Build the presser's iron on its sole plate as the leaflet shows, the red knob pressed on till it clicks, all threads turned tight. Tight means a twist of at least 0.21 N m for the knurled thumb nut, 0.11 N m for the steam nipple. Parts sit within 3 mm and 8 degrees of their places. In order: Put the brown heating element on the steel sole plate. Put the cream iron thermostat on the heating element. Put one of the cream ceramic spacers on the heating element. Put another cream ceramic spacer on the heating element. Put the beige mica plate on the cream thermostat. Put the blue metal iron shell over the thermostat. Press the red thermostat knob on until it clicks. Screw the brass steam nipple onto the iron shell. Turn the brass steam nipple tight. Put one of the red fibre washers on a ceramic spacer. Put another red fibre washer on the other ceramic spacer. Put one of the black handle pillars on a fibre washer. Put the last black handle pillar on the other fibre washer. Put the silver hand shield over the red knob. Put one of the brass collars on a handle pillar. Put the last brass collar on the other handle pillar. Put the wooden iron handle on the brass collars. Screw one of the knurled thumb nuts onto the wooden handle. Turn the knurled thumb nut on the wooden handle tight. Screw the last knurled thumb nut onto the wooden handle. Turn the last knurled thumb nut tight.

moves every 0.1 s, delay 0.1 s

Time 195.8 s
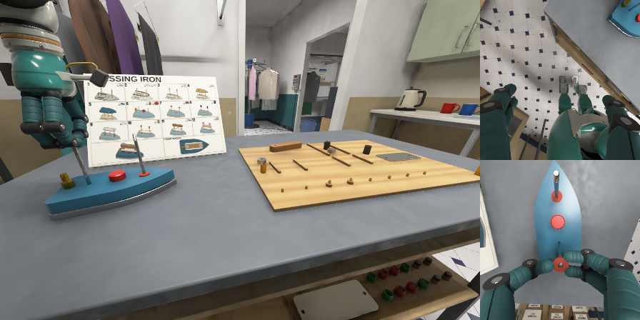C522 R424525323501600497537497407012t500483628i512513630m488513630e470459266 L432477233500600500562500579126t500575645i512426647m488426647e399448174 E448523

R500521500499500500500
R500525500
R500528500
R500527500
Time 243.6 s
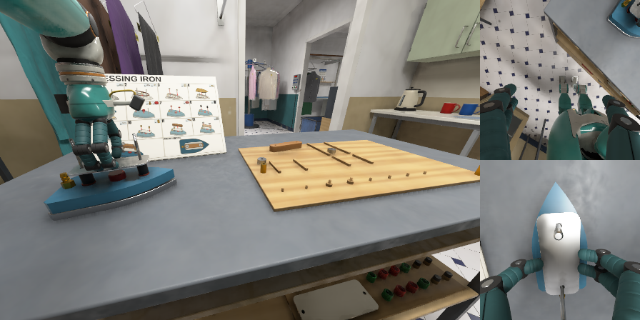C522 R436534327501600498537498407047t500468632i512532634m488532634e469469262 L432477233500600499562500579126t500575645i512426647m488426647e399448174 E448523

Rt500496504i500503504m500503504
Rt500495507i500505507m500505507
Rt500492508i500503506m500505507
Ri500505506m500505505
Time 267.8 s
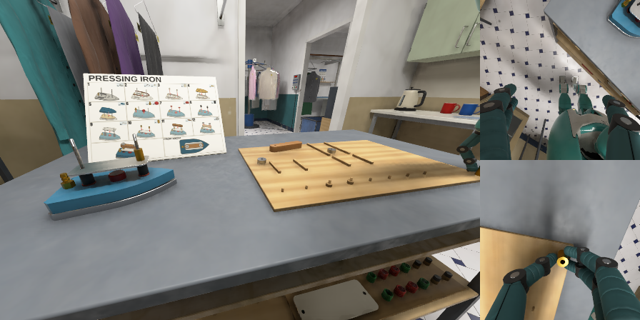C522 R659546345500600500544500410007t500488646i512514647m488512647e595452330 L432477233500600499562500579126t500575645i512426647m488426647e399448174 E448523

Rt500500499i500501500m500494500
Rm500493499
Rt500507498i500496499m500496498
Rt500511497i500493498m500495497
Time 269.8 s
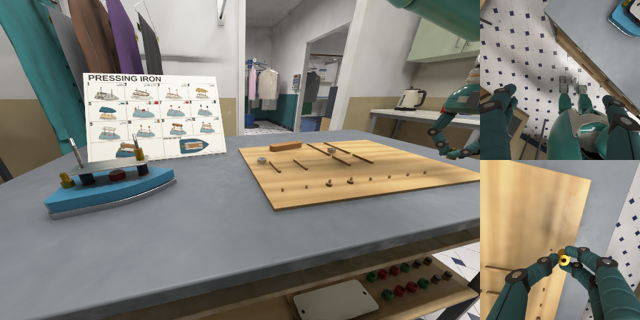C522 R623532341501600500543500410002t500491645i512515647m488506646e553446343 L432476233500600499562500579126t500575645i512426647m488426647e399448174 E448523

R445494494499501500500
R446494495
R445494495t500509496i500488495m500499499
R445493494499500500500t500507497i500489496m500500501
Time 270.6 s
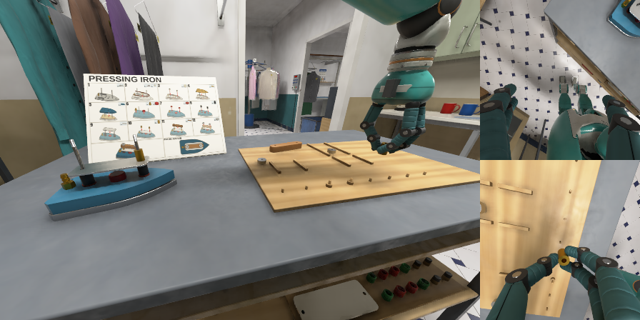C522 R579527337503600500542498409003t500491645i512515647m488506647e511442330 L432477233500600499562500579126t500575645i512426647m488426647e399448174 E448523

R445494494
R445493494t500507497m500500499
R445493494499501500500
R445493495
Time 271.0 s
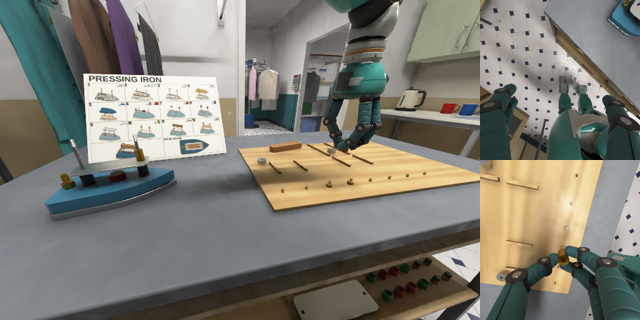C522 R552524334503600499541498409003t500491646i512515647m488507646e486441305 L432477233500600499562500579126t500575645i512426647m488426647e399449174 E448523

R445494495
R446494495500500500500
R445493494
R445493494500501500500e488502451
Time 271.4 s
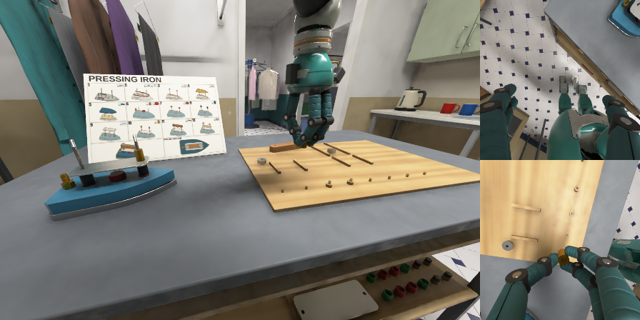C522 R531522332504600499541497409003t500491646i512515647m488507646e477442287 L432477233500600499562500579126t500575645i512426647m488426647e399449174 E448523

R445494494
R446494495499501500500
R446493495t500508496i500488495m500499500e499499467
R445493495e501497472
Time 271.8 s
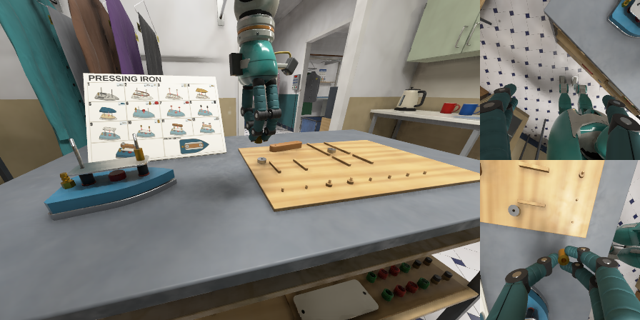C522 R507519330505600498540496408003t500491646i512515647m488507646e472444267 L432477233500600499561500579126t500575645i512426647m488426647e399448174 E448523

R445493495
R446494494500501500500t500509496i500487495m500498500
R445493494500501500500t500510495
R445493495t500508497i500489496m500499500
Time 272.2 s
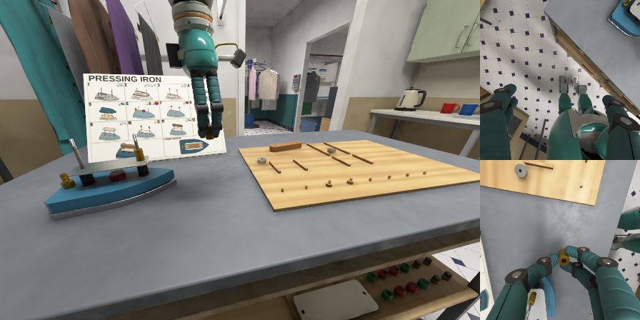C522 R483516327505600498539496408003t500491645i512515647m488506646e472445256 L432477233500600499562500579126t500575645i512426647m488426647e399448174 E448523

R446494495i500488496
R446494495500501500500t500509496i500487495m500498499
R445494495t500510495i500486494e499501506
R445496495t500511495
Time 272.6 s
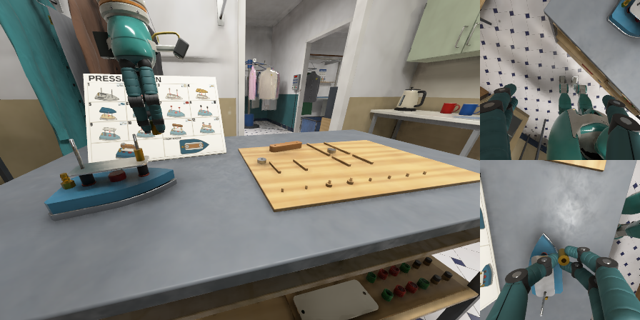C522 R459513325506600498538496408003t500491645i512515647m488506646e472448253 L432477233500600499562500579126t500575645i512426647m488426647e399448174 E448523

R445497495
R446499495499501500500
R448500495
R452500496
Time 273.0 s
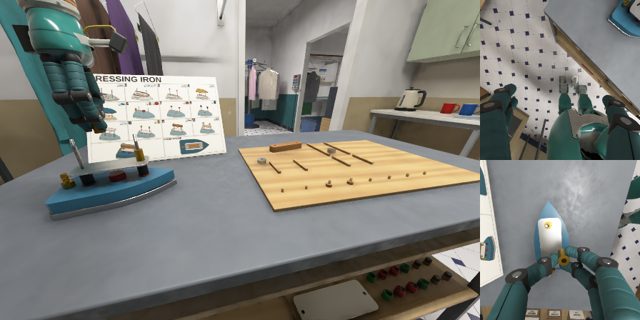C522 R432512322507600497537495407002t500491645i512515647m488506646e471451262 L432477233500600499562500579126t500575645i512426647m488426647e399448174 E448523

R464500497
R476500498
R488500500
Rt500507497i500489496m500499500
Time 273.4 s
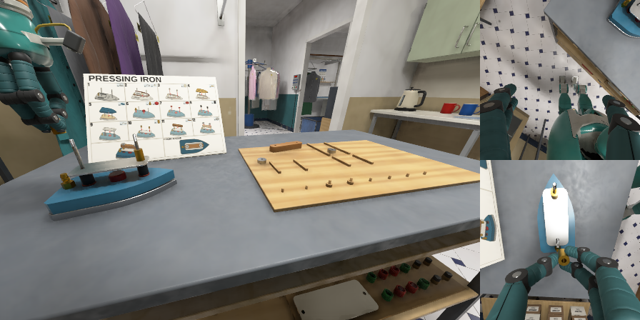C522 R421512321507600497537495407002t500491645i512515647m488506646e471453271 L432477233500600500562500579126t500575645i512426647m488426647e399448174 E448523

hold
R500499500
hold
hold
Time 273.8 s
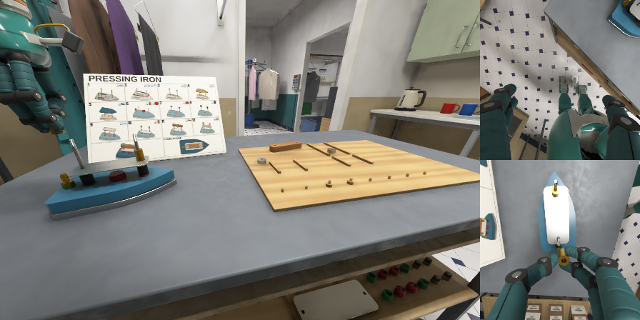C522 R421512321506600497537495407003t500491645i512515647m488506646e471453271 L432477233500600500562500579126t500575645i512426647m488426647e399448174 E448523

R501501501
R502501502499500501500
R503501503
R503501503499500501500
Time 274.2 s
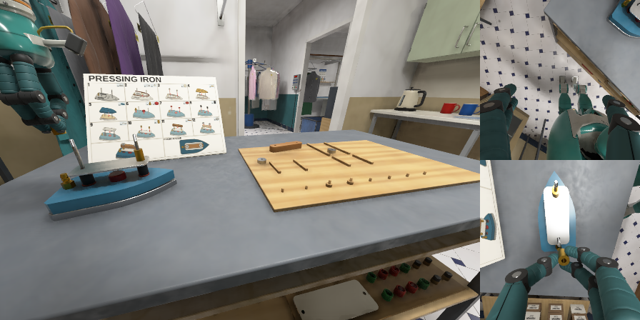C522 R421513322505600496537495407003t500491645i512515647m488506646e471453271 L432477233500600499561500579126t500575645i512426647m488426647e399448174 E448523

R503502503498500501500
R503502503498500501500
R503502503499501501500
R502503502499500501500
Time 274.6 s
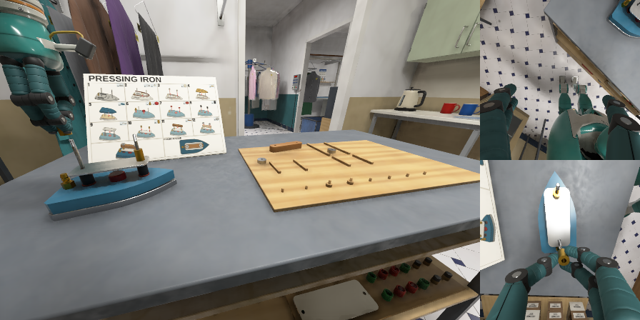C522 R423513323504600494537493407003t500491645i512515647m488506646e471453271 L432477233500600499561500579126t500575645i512426647m488426647e399448174 E448523

R501504501
R501506501
R500506501
R500506500
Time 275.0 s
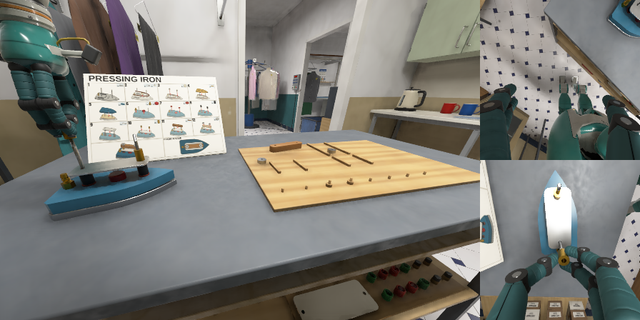C522 R423516323503600493538493408003t500491645i512515647m488506646e471454272 L432477233500600499562500579126t500575645i512426647m488426647e399448174 E448523

R500504500
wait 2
R500500500
hold
R500503500
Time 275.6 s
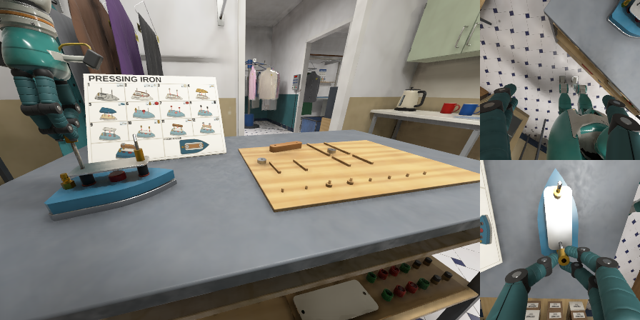C522 R423517323503600493538493408003t500491645i512515647m488506646e471454271 L432477233500600499562500579126t500575645i512426647m488426647e399448174 E448523

R500509500
R500517500
R500524500
R500525500
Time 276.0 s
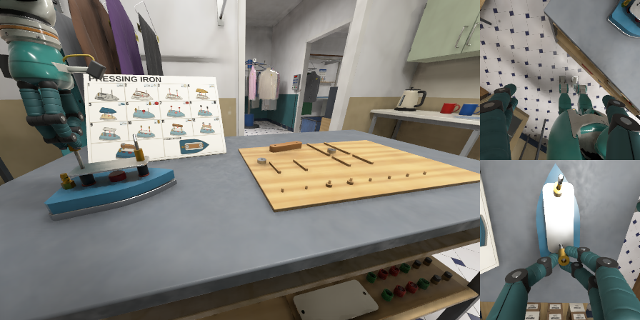C522 R423522324503600493538493408003t500491645i512515647m488506646e470456271 L432477233500600499562500579126t500575645i512426647m488426647e399448174 E448523

R500520500
R500512500t500504499i500494498m500500499
Rt500499500i500499500m500499500
Rt500499500i500501500m500502500
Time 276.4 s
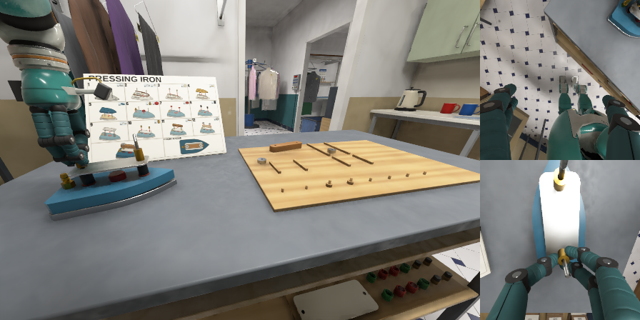C522 R423530323503600493538492408003t500490646i512515647m488506646e470461272 L432477233500600499562500579126t500575645i512426647m488426647e399448174 E448523

Rt500498500i500503500m500503501
R500500500t500497499i500504499m500505500
Rt500493499i500505499m500510500
Rt500494500i500503500m500509500
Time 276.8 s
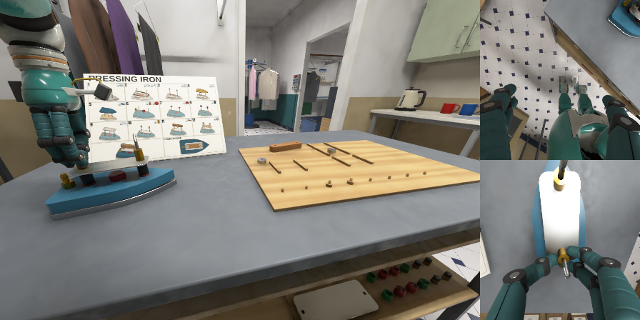C522 R423530323503600493538493408010t500487645i512519647m488510647e470461272 L432477233500600499562500579126t500575645i512426647m488426647e399448174 E448523

Ri500499500m500506500
Ri500496500
hold
hold
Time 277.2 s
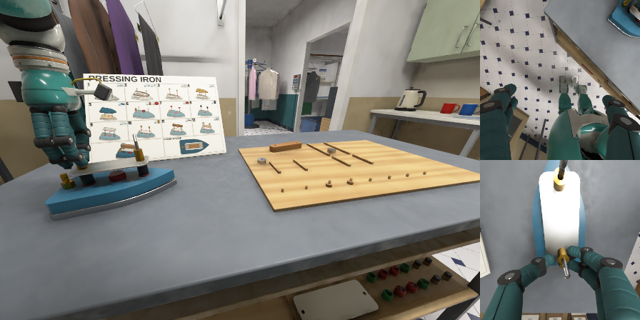C522 R423530323503600493538493408018t500482645i512518646m488517646e470461272 L432477233500600499562500579126t500575645i512426647m488426647e399448174 E448523

R500492500
R500481500t500495500i500504500m500504500
R500467500t500488500i500512500m500512500
R503460502
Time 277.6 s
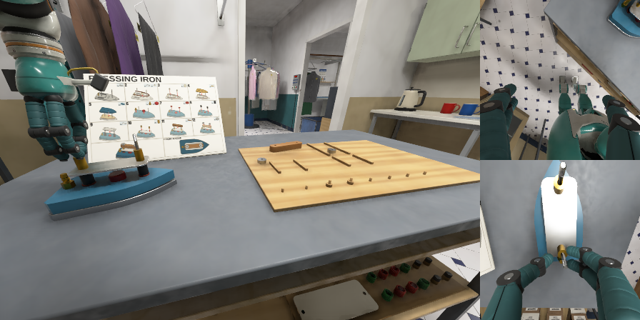C522 R423522323503600493538493408026t500478646i512521647m488521647e470457271 L432477233500600499562500579126t500575645i512426647m488426647e399448174 E448523

R515465509t500492500
R529478517500500500500
R539491524
R545500527501500500500
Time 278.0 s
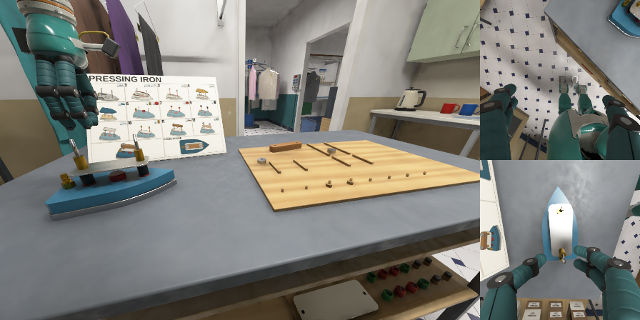C522 R431511329503600494538493408042t500470646i512529647m488529647e471451270 L432477233500600499562500579126t500575645i512426647m488426647e399449174 E448523

R547505528
R546506528501500500500e502494508
R546507528
R546508527
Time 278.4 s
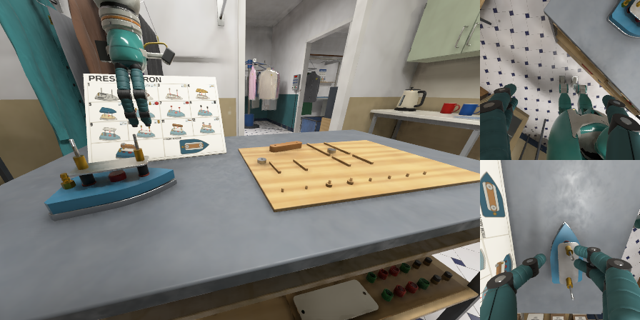C522 R452513341502600495537494407042t500470646i512529647m488529647e472449272 L432477233500600499561500579126t500575645i512426647m488426647e399448174 E448523

R547509528501499500500
R547510528
R546510528501500500500
R546510527
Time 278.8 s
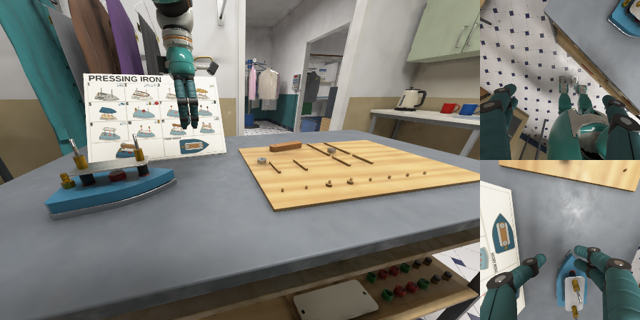C522 R474518354501600496538495408042t500470646i512529647m488529647e474449283 L432477233500600500562500579126t500575645i512426647m488426647e399448174 E448523

R546509528501500500500e509498529
R546510528501500500500e511499531
R546510527501500500500e513501532
R546510527502500500500
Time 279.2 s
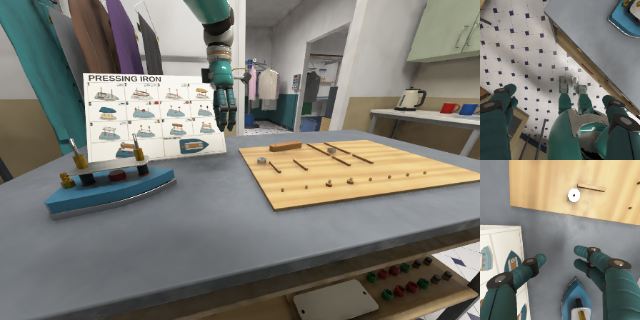C522 R492521365501600496538496408042t500470646i512529647m488529647e477448293 L432477233500600500561500579126t500575645i512426647m488426647e399448174 E448523

R546510528
R546510528
R546509528501500500500
R546510528
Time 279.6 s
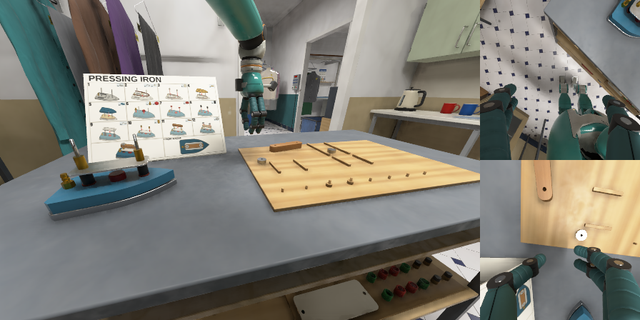C522 R515526378501600498538498408042t500470646i512529647m488529647e487451312 L432477233500600500561500579126t500575645i512426647m488426647e399448174 E448523

R546510527501499501500
R546510527
R543509526502500500500
R539509524
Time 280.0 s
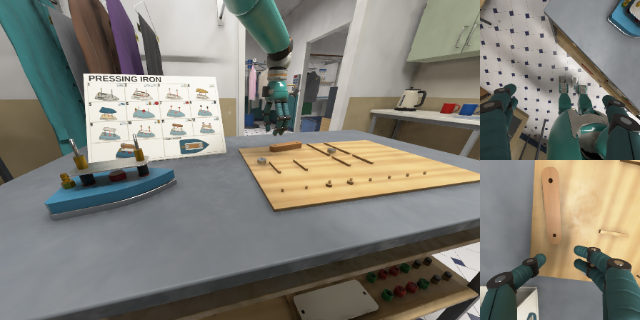C522 R532530389500600498539499408042t500470646i512529647m488529647e497454324 L432477233500600500562500579126t500575645i512426647m488426647e399448174 E448523

R530506518
R520504512
R510502506
hold
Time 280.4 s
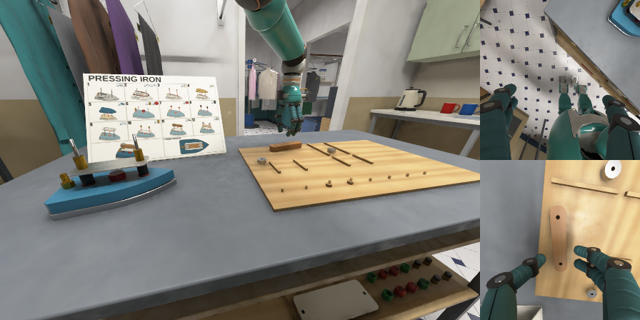C522 R544532396500600500539499408042t500470646i512529647m488529647e507458332 L432477233500600500562500579126t500575645i512426647m488426647e399448174 E448523

hold
hold
hold
R499508500
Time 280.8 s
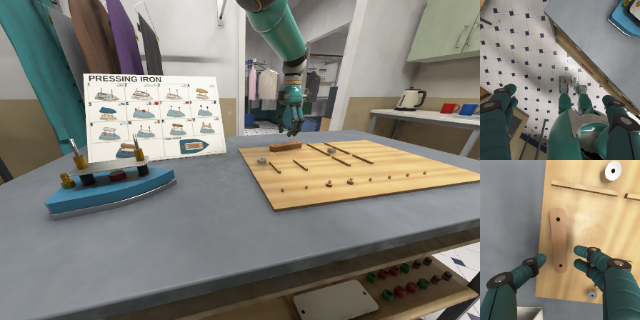C522 R544532396500600500539500408042t500470646i512529647m488529647e508458333 L432477233500600499561500579126t500575645i512426647m488426647e399448174 E448523

R498516499
R498523499500499500500
R499525499
R499523500
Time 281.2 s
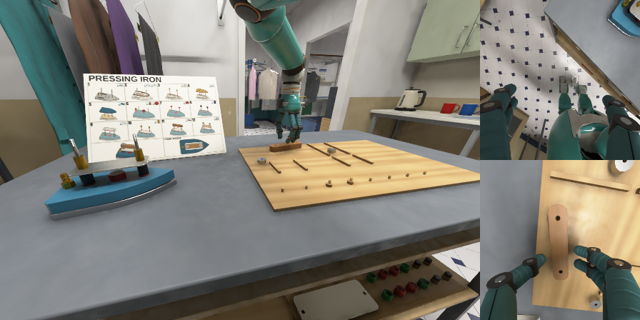C522 R543541396500600500540500408042t500470646i512529647m488529647e508463333 L432477233500600499562500579126t500575645i512426647m488426647e399448174 E448523

R500517500
R500509500
R500503500
hold
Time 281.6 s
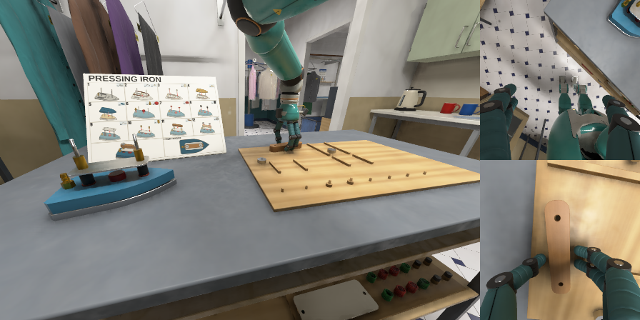C522 R543546396500600500540500408042t500470646i512529647m488529647e508466333 L432477233500600500562500579126t500575645i512426647m488426647e399448174 E448523

Rt500504500i500496500m500496500
Rt500512500i500488500m500488500
Rt500512500i500488500m500488500
Ri500492500m500492500
Rt500504498i500498499m500498499
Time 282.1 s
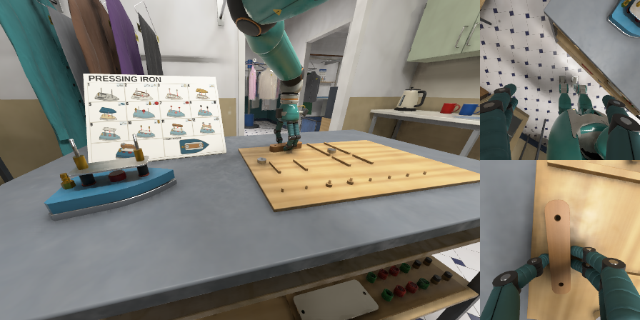C522 R543546396500600500540500408027t500478646i512522647m488521647e508466333 L432477233500600499562500579126t500575645i512426647m488426647e399448174 E448523

Rt500511495i500493497m500493497
Rt500518492i500487495m500487495
Rt500517493i500487495m500487495
Rt500518493i500485495m500485495
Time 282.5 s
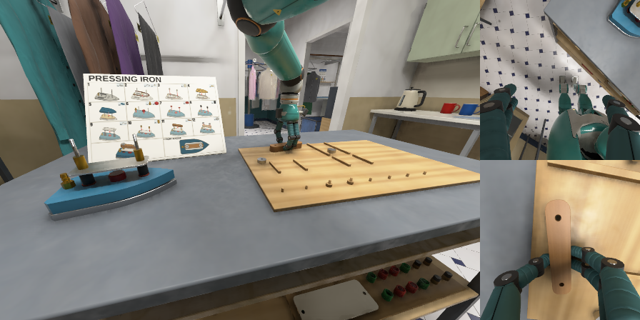C522 R543546396500600500540500408025t500479645i512521647m488521647e508466333 L432477233500600499562500579126t500575645i512426647m488426647e399448174 E448523

hold
hold
R500492500
R498483499
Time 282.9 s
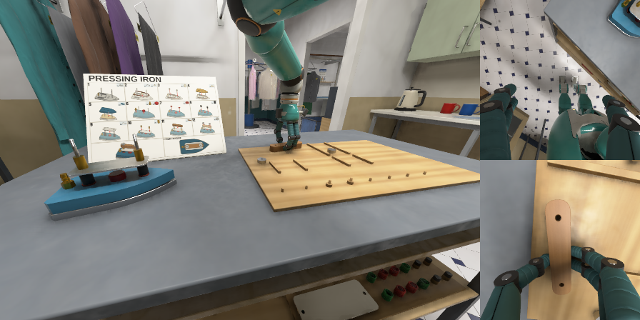C522 R543546396500600500540500408024t500479645i512521646m488521646e508466333 L432477233500600499562500579126t500575645i512426647m488426647e399448174 E448523

R490476494
R479473487e482477485
R468477480
R460483474
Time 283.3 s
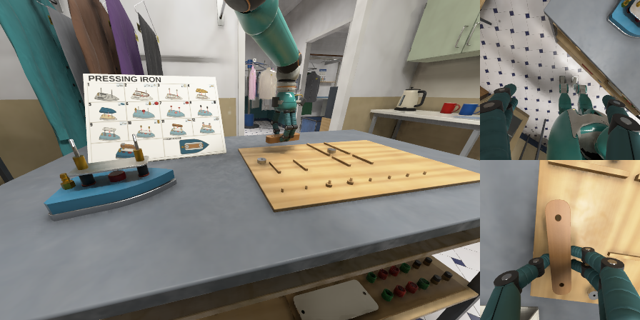C522 R537535392500600500540500408024t500479645i512521646m488521646e503459330 L432477233500600499562500579126t500575645i512426647m488426647e399448174 E448523

R457487472
R456486473500501500500
R456487473
R456487472
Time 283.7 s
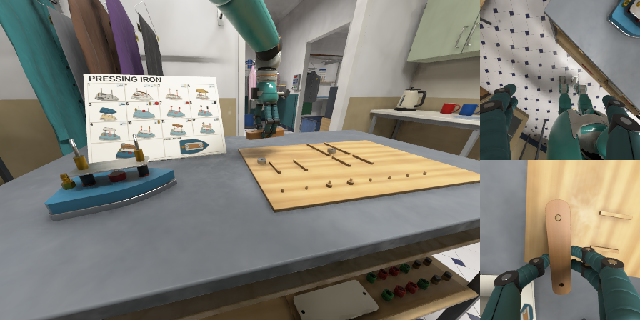C522 R519530380500600501539501408024t500479645i512521646m488521646e490453316 L432477233500600499562500579126t500575645i512426647m488426647e399449174 E448523

R457487472499500499500
R457487473
R456487473
R457486472e486492465
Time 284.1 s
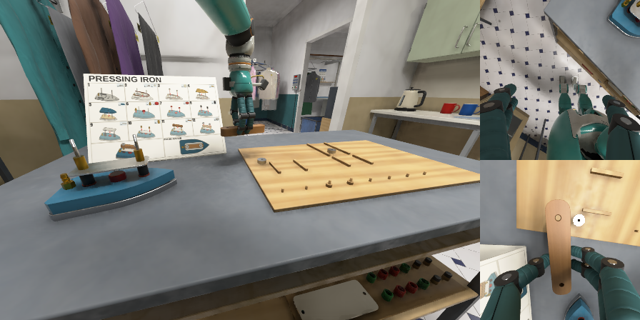C522 R497523367501600500539500408024t500479645i512521646m488521646e478449296 L432477233500600499562500579126t500575645i512426647m488426647e399449174 E448523

R457486472500501500500e489492465
R456487473
R456486473
R457488472
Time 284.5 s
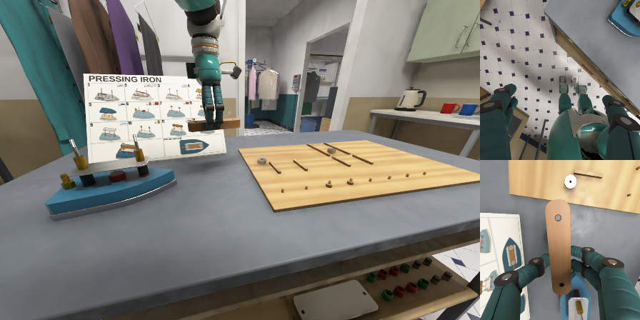C522 R478518355501600501538500407024t500479645i512521646m488521646e473447280 L432477233500600499562500579126t500575645i512426647m488426647e399449174 E448523

R456488473
R456489473
R456492472500501500500
R455495472
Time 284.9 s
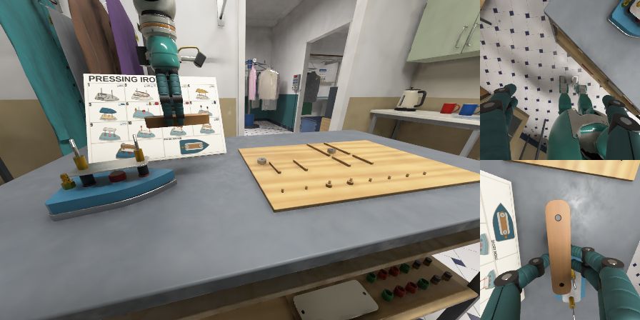C522 R461513344501600501538500407024t500479645i512521646m488521646e472448271 L432477233500600499562500579126t500575645i512426647m488426647e399449174 E448523

R455498472e498503484
R456499472499500500500e499502488
R461500475
R467500479500500500500
